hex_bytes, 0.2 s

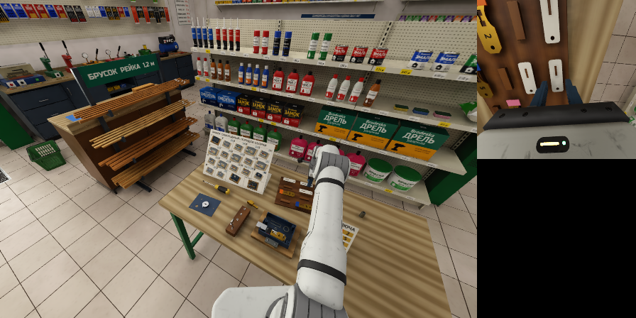R 427 780 722, 0 100 0, 35 0 94, 35. Base. Camera 824, 0 64 77, 100 0 0

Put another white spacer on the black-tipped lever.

7F57FF87F800800800AE1800800800
